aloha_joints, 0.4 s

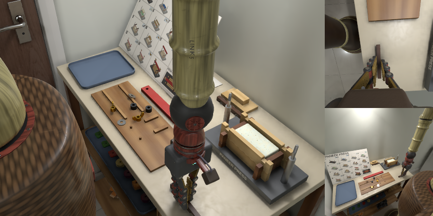R joints 14 23 57 98 5 2 -117, 394 -89 28, 0 0 -100, 99 12 0, 11. Torso joints 404. Camera 140 -510 732, 32 69 -66, 91 -42 0
[0.244, 0.402, 0.994, 1.712, 0.094, 0.028, -2.034, 0.08, 0.404]

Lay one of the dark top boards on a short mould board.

[0.242, 0.405, 0.966, 1.739, 0.072, 0.027, -2.004, 0.06, 0.404]
